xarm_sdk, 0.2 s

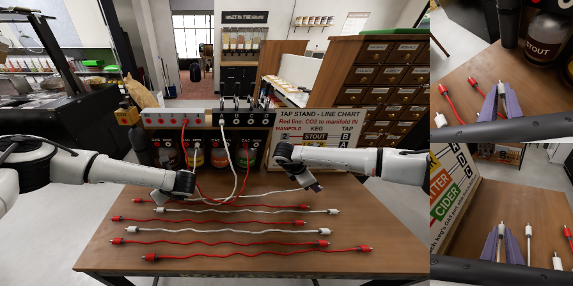R 534 -407 53, 5 -70 -71, -100 -5 -2, 16. L 533 222 39, 46 54 -70, 77 -64 2, 16. Base. Head 0 35. Camera 159 0 533, 82 0 -57, 0 -100 0
right.set_servo_cartesian([533.6, -407.5, 53.1, -178.5, -44.5, -88.2])
right.set_gripper_position(107)
left.set_servo_cartesian([532.5, 222.0, 39.3, 178.5, -45.2, 51.4])
left.set_gripper_position(108)
base.move(0.0, 0.0, 0.0)
head.move(0.0, 35.0)

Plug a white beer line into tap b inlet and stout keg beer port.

right.set_servo_cartesian([535.2, -378.7, 96.1, -176.4, -44.1, -81.7])
right.set_gripper_position(1)
left.set_servo_cartesian([515.7, 214.7, 69.1, 174.9, -46.0, 49.5])
left.set_gripper_position(0)
base.move(-0.1, 0.0, 0.0)
